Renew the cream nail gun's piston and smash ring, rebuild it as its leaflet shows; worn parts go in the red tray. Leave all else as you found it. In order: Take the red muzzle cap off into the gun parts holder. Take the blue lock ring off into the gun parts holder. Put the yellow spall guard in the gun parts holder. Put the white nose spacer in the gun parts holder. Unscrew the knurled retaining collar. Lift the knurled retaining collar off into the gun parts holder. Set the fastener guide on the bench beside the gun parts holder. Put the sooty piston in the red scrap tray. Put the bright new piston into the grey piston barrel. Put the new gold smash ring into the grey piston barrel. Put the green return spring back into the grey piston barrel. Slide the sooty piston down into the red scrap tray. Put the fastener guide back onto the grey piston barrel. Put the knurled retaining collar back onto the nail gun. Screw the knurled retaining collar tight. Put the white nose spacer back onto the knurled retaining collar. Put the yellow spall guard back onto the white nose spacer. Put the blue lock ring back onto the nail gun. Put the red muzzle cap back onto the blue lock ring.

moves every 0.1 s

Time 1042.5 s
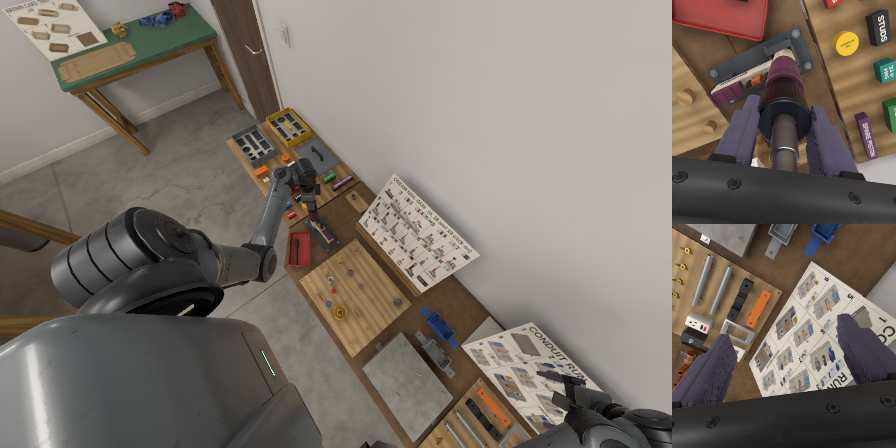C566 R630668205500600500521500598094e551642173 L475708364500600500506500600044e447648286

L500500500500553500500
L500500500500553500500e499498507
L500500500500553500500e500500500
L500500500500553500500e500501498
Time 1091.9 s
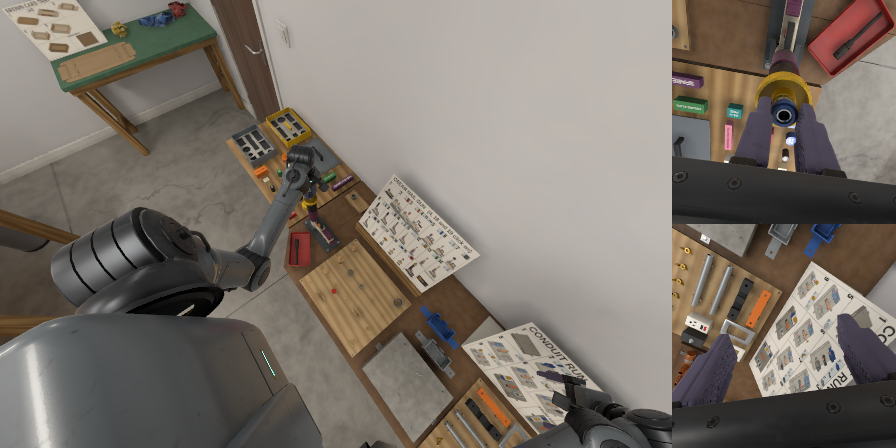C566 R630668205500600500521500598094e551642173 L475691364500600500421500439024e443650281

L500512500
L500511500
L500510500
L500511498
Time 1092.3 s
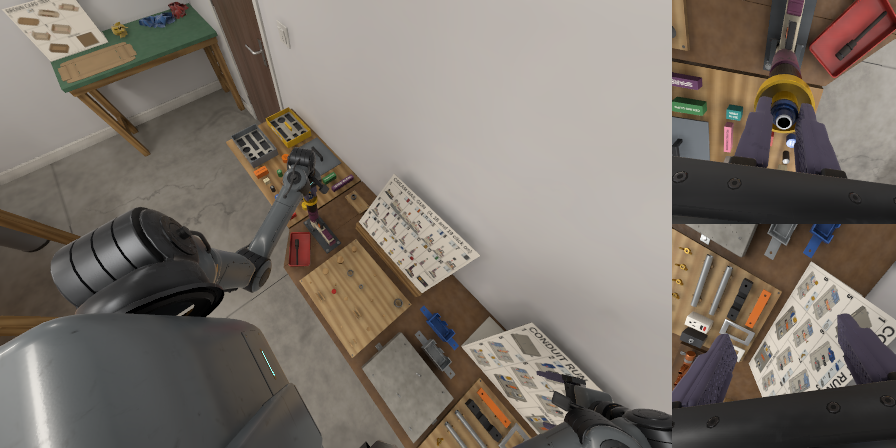C566 R630668205500600500521500598094e551642173 L475694365500600500421500439025e443650281

L500508498
L500502498
L500496498
L500494499
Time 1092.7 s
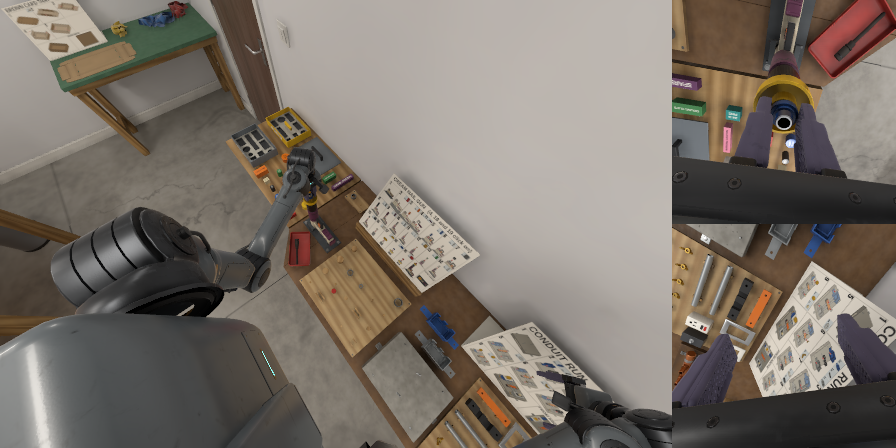C566 R631669210500600500519500598094e552643176 L474695366500600500421500438024e443651283

hold
hold
L500496501500500500518
hold
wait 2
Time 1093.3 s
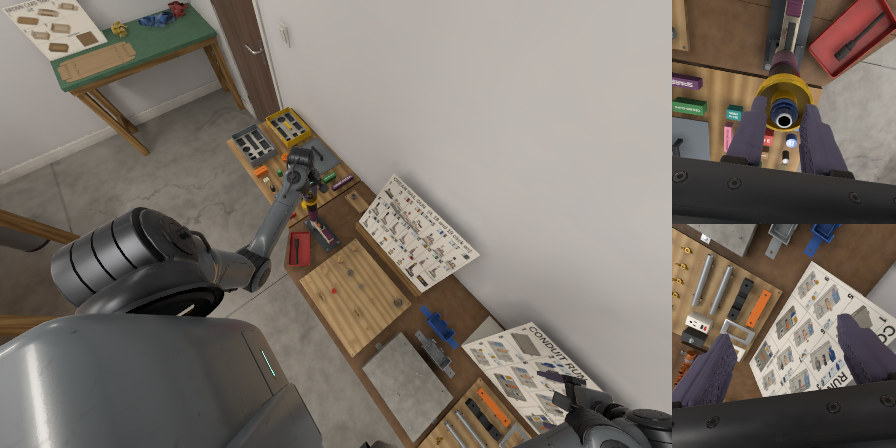C566 R630668205500600500521500598094e551642173 L475692364500600500421500439040e443650281

hold
hold
hold
hold
L500492500
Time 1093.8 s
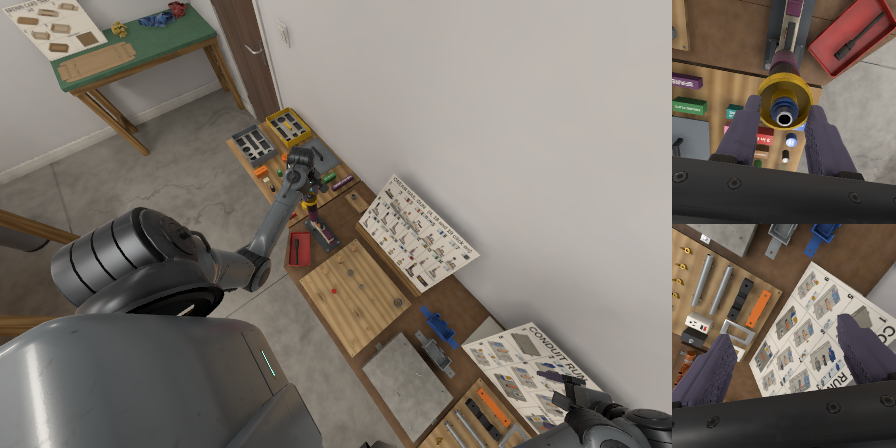C566 R630668205500600500521500598094e551642173 L475692364500600500421500439042e443650281

L501484499500501500492
L502482492500502500500
L505486483500504500500
L508498471499505500500
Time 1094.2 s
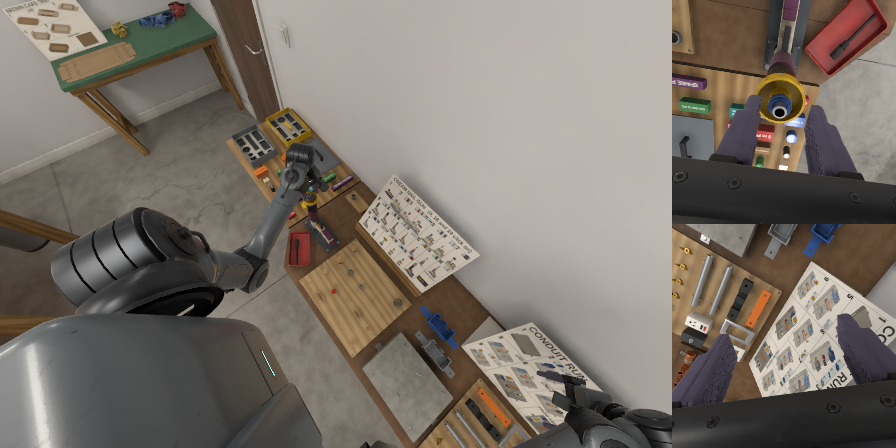C566 R630668205500600500521500598094e551642173 L476685361500600501419500442042e441650279

L511510463499505500500
L511522458500505500500
L512530458500505500500
L512533458500505500500
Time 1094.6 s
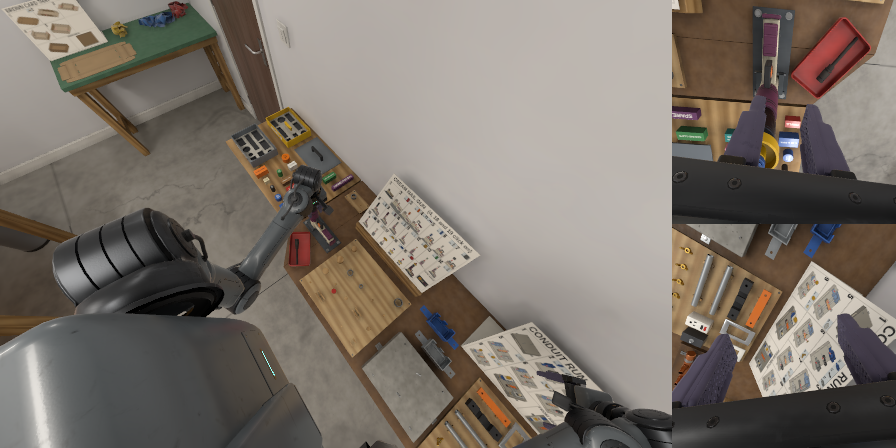C566 R630668205500600500521500598094e551642173 L481692345500600500415500448034e436651266

L512534459500505500500
L511535459500505499500
L511535460499505499500
L512535460499506500500
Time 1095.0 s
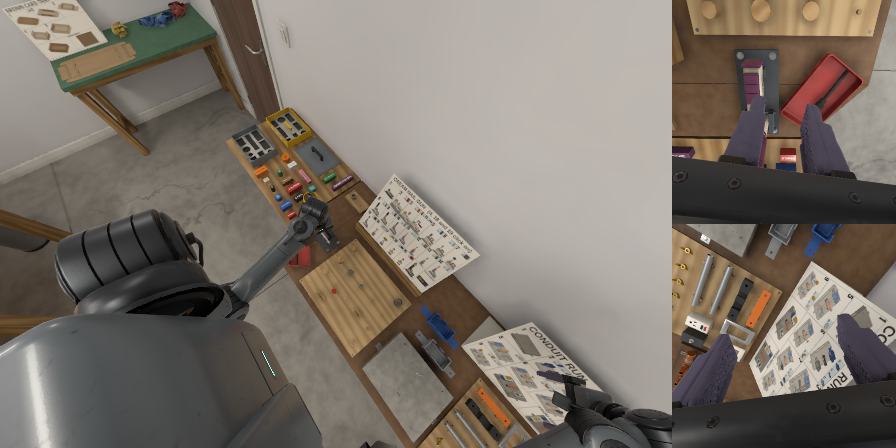C566 R630668205500600500521500598094e551642173 L486709325500600500411500455034e430650254

L512535460500505500500
L511535460500505500500
L511534459500505500500
L512534460500505499500
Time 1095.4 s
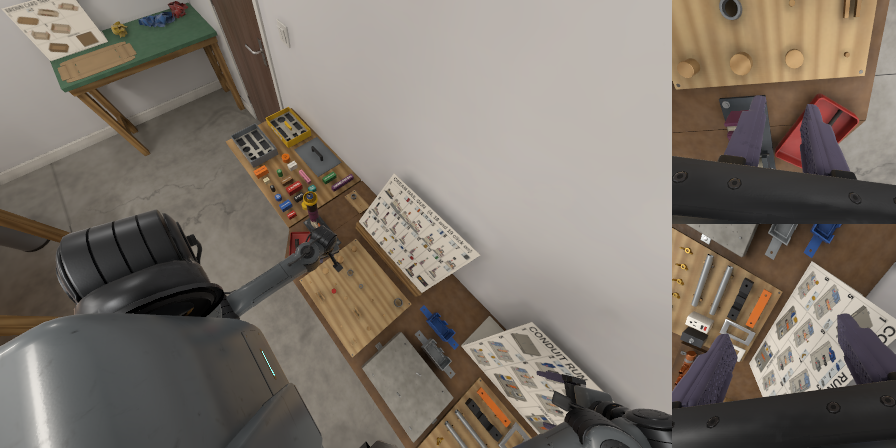C566 R630668205500600500521500598094e551642173 L492725307499600500407499463034e426648250

L511535460500505499500
L512535460500505499500e499499499
L511535461500505500500e502500501
L510535466500506500500
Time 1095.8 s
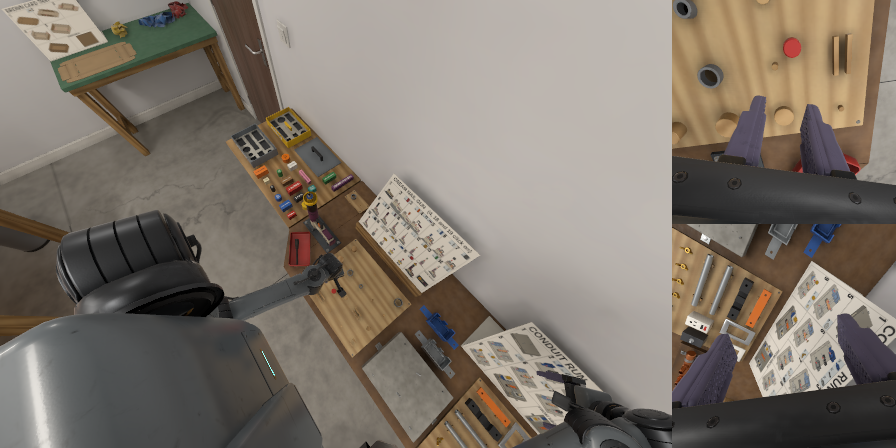C566 R630668205500600500521500598094e551642173 L496741289499600500405499470034e426648249

L509533472500505499500
L505524482500505499500
L502515492500505500500
L501507498500503500500
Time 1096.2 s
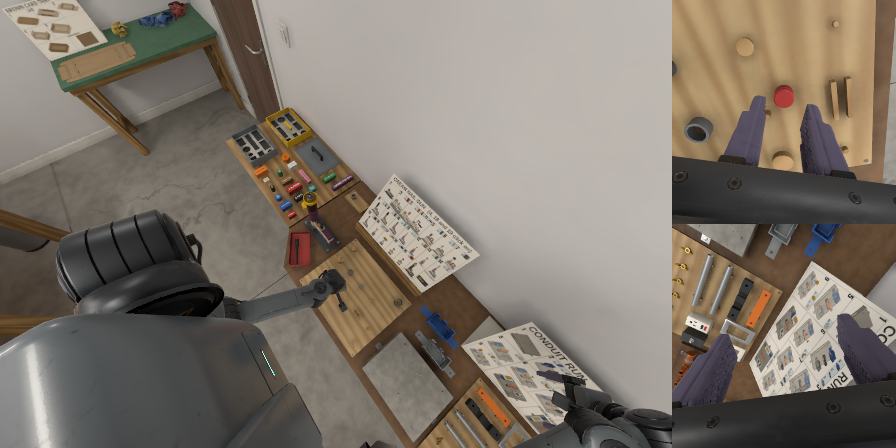C566 R630668205500600500521500598094e551642173 L499752281500600500403500478034e430649249

hold
hold
hold
L500509501
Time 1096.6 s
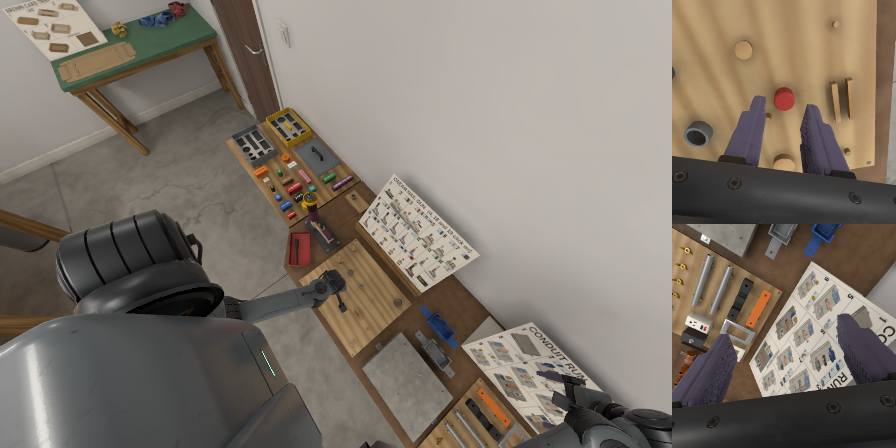C566 R630668205500600500521500598094e551642173 L499753281500600500402500479034e430649249

L500517500
L500517500
L500514501500500500477
L500511500
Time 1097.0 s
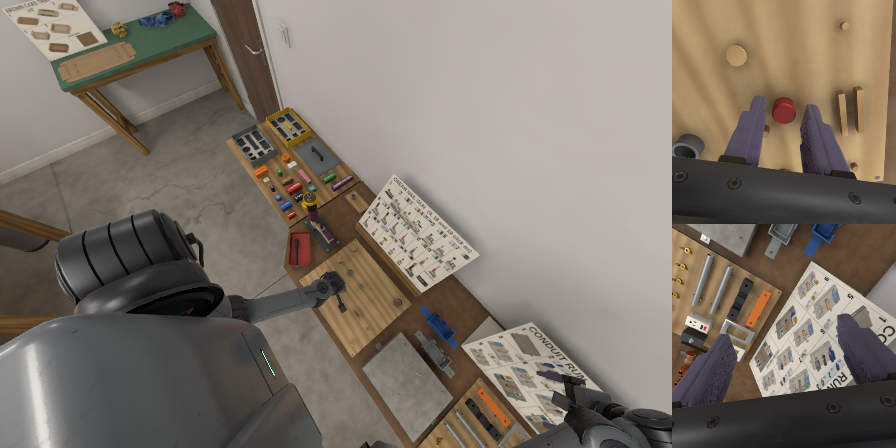C566 R630668205500600500521500598094e551642173 L499760281500600500402500479034e434649251

L500507500
hold
hold
L500500500
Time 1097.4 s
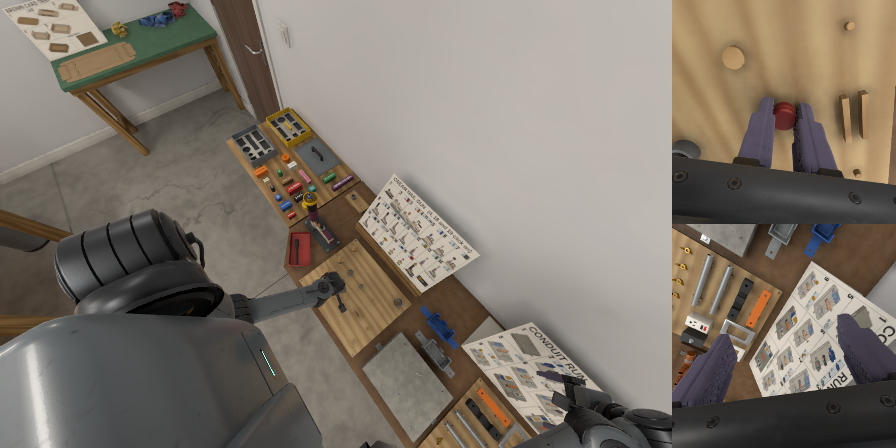C566 R630668205500600500521500598094e551642173 L499762281500600500402500479021e436650251

hold
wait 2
L500495500
L500488500
L500481500
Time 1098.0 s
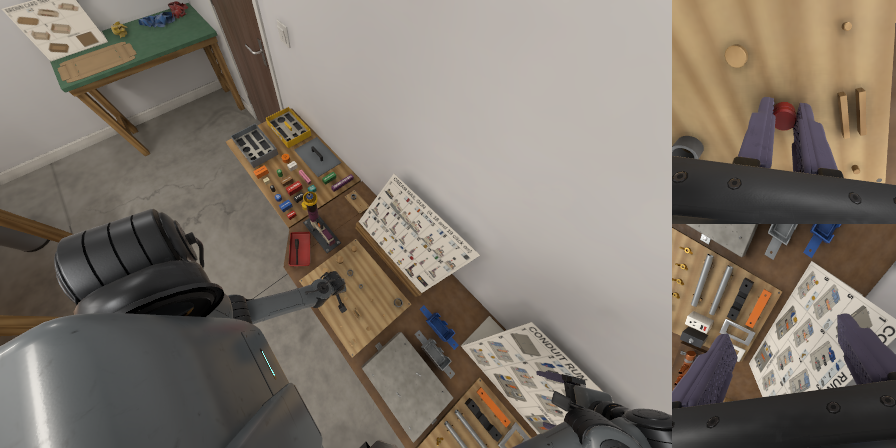C566 R630668205500600500521500598094e551642173 L499759281500600500402500478021e434649250

L500475502
L497470509500498500500
L494466518500496500500
L492464527500495500500
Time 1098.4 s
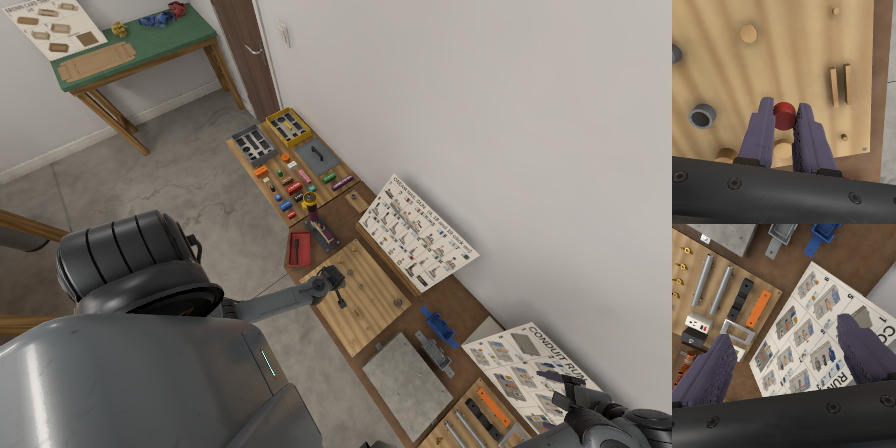C566 R630668205500600500521500598094e551642173 L498746285500600500403500476021e427648248

L491464534500495500500
L490465539500495501500
L489465539500495501500
L489465539500494500500
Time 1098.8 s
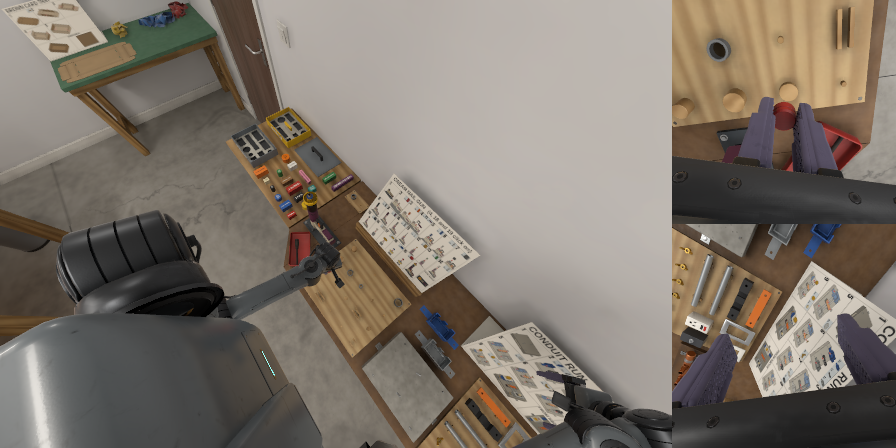C566 R630668205500600500521500598094e551642173 L494730301500600500405500468021e425648249

L488466539500494500500
L489466539500495500500
L490466540500495501500
L489466539500495501500
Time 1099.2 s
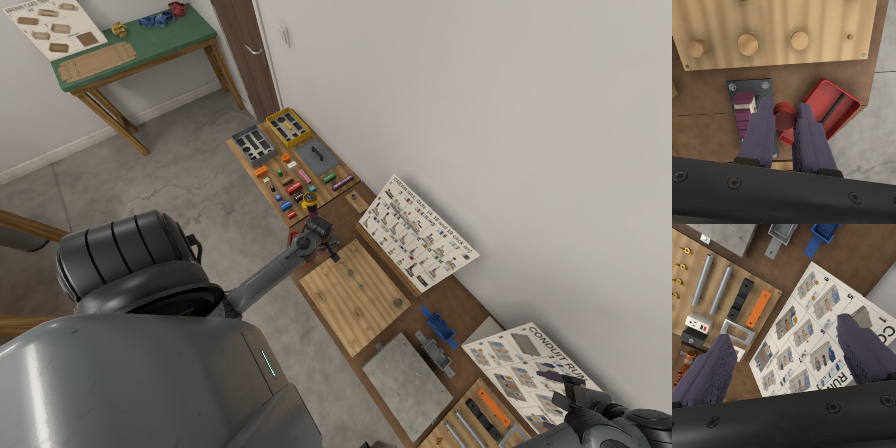C566 R630668205500600500521500598094e551642173 L489716316501600500408500461021e428649252

L489465539500495500500
L489466539500495500500
L489466539500495501500
L489466540500495501500e514503526
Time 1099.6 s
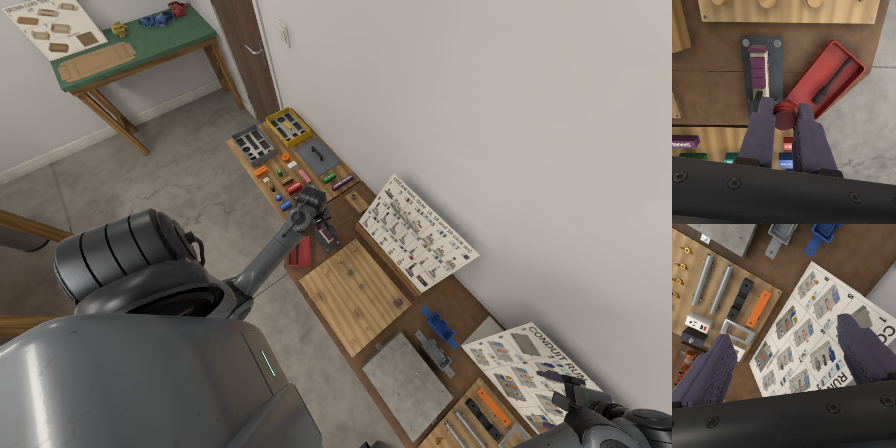C566 R630668205500600500521500598094e551642173 L484699335500600500412500453021e434651260

L489466540500495500500
L489468540500495500500
L488472542500495500500
L488483540500495500500
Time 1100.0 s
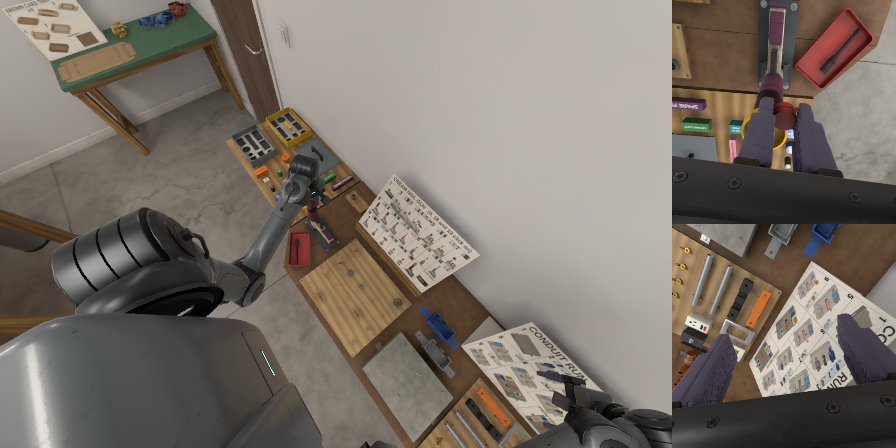C566 R630668205500600500521500598094e551642173 L479685353500600500415500447021e441651274

L490495534501494500500
L493505522501495501500
L497509512500495501500
L499507505
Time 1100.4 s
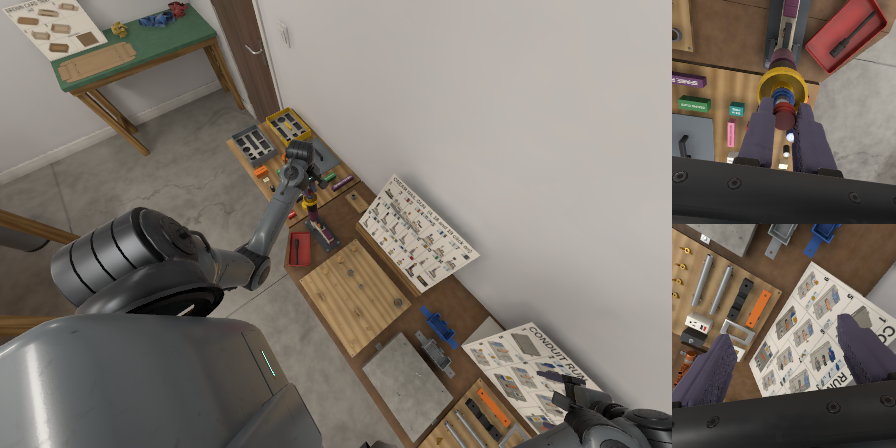C566 R630668205500600500521500598094e551642173 L475686364500600500420499440021e443649282

hold
hold
hold
L500505500
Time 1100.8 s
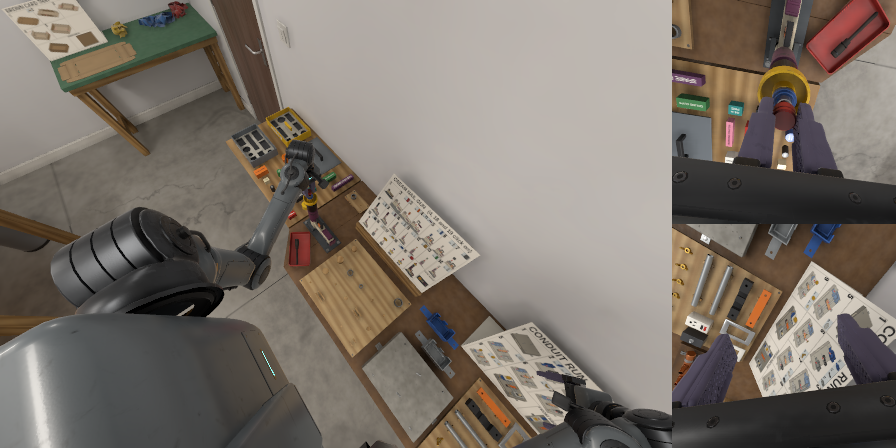C566 R630668205500600500521500598094e551642173 L475686364500600500421500439021e443649282

L500510499
L500511499
L500511500
L500511500
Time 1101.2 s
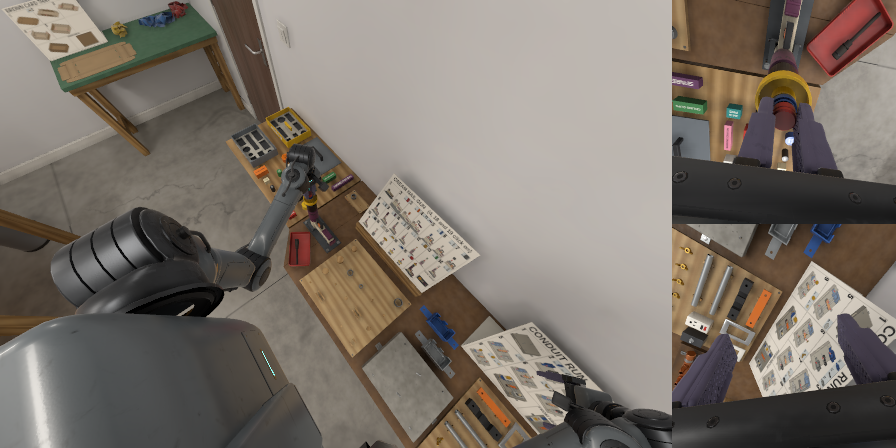C566 R630668205500600500521500598094e551642173 L475690364500600500421500439021e443650281

L500510500
L500510498500500500500
L500509498
L500502498
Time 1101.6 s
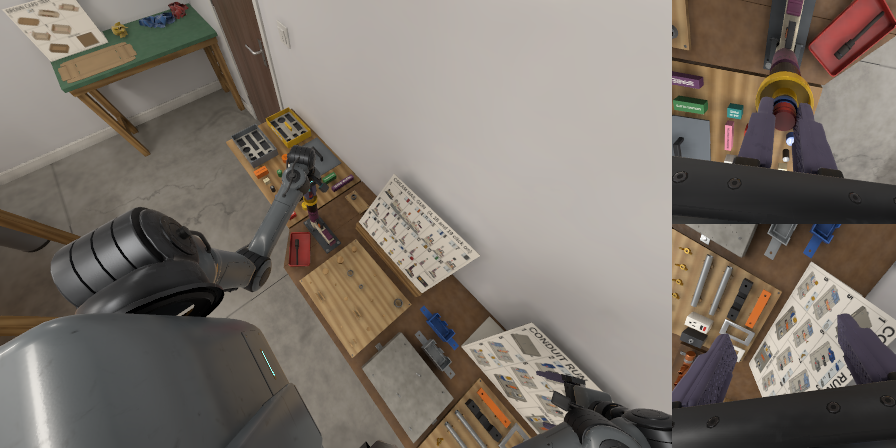C566 R630668205500600500521500598094e551642173 L475691365500600500421500439021e443650281

L500496498
L500495499
hold
hold
hold
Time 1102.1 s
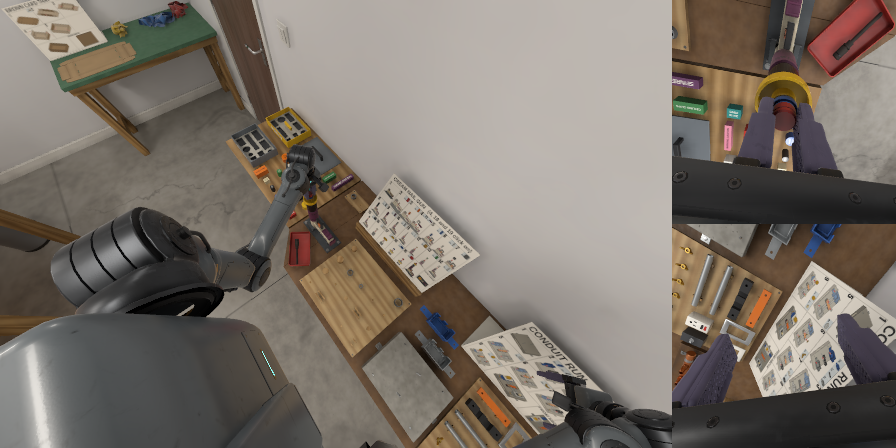C566 R630668205500600500521500598094e551642173 L475691364500600500421500439021e443650281

L500497501500500500519
hold
hold
hold
hold
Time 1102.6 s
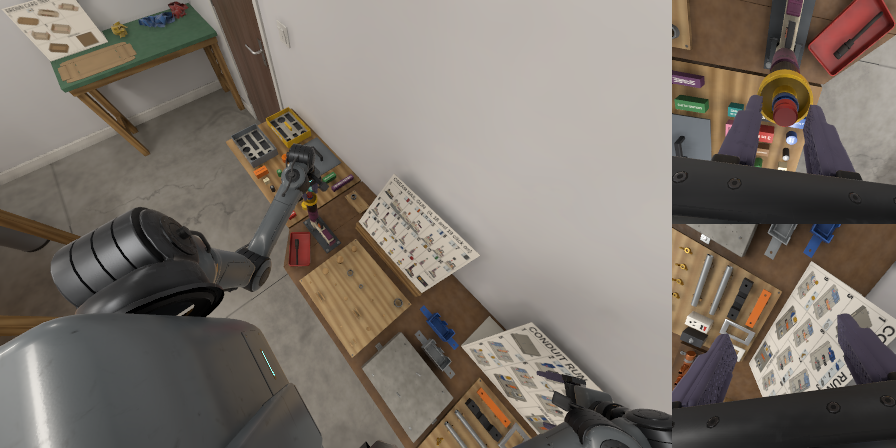C566 R630668205500600500521500598094e551642173 L475690364500600500421500439040e443650281

hold
hold
hold
L500490499
L500480498500500500540
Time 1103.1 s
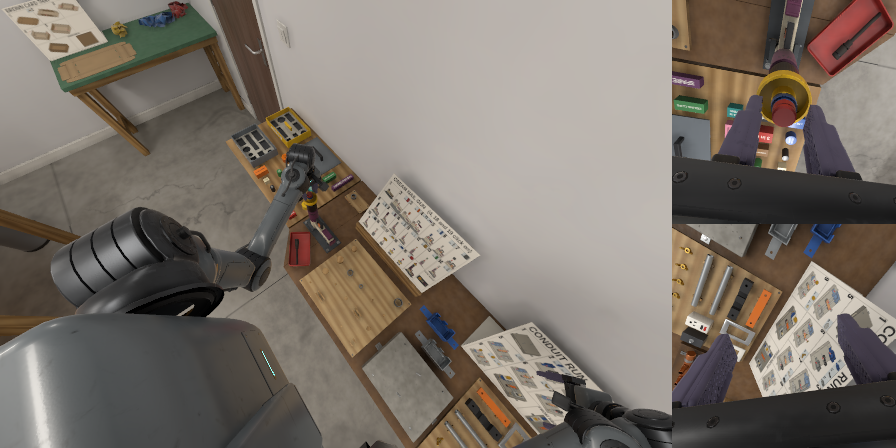C566 R630668205500600500521500598094e551642173 L475688364500600500421500439040e443649281

L500480492500500500540
L501486482500500500540
L503493466499500500540
L504498454499500500540
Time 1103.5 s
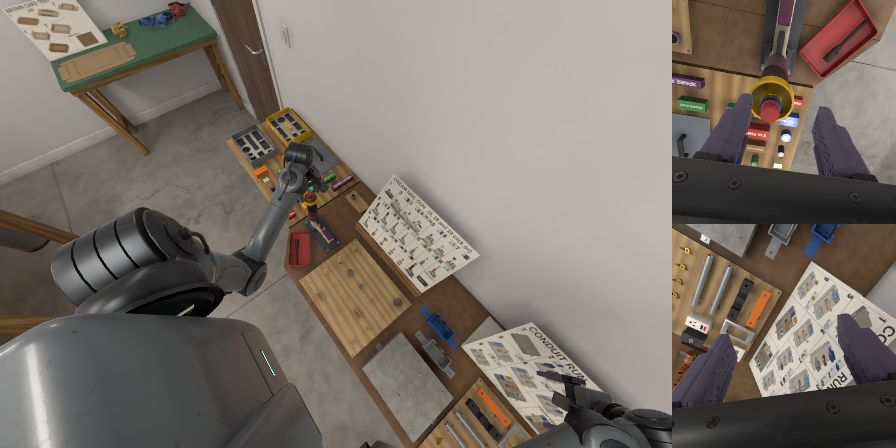C566 R630668205500600500521500598094e551642173 L476681356500600500421500439064e439650277

L504500450500500500530
L504500451
L504500460
L503500472
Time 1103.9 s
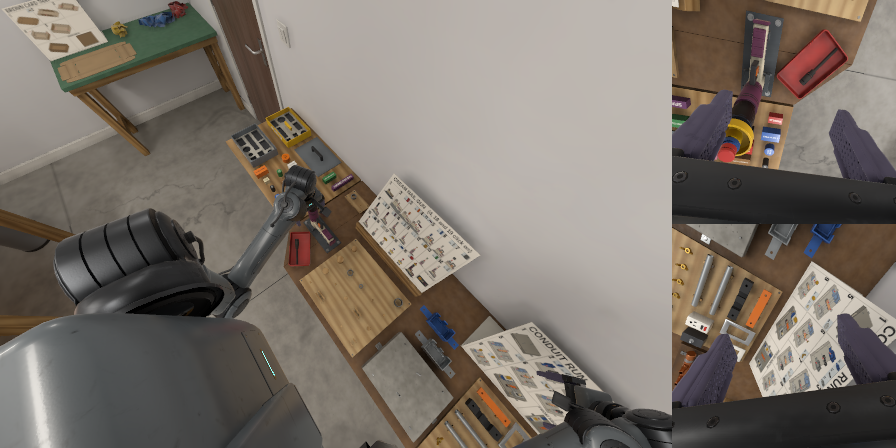C566 R630668205500600500521500598094e551642173 L478681335500600501421500439094e430650262

L501500486
hold
hold
hold
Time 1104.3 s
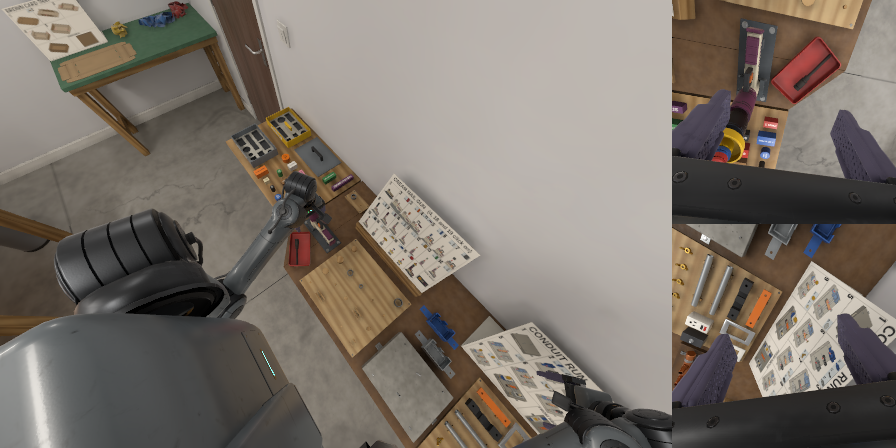C566 R630668205500600500521500598094e551642173 L478681332500600500421500439094e428650260

hold
hold
hold
hold
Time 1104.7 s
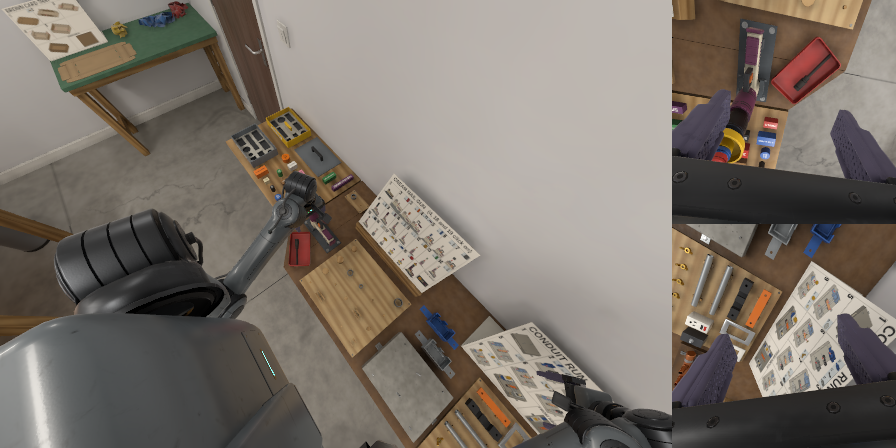C566 R630668205500600500521500598094e551642173 L478681332500600500421500439094e429650260

hold
hold
hold
hold
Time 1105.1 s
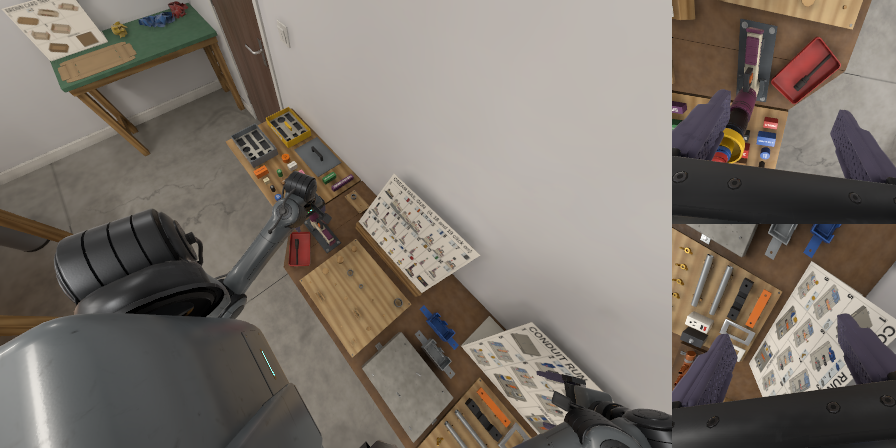C566 R630668205500600500521500598094e551642173 L478681332500600500421500439094e429650260

done
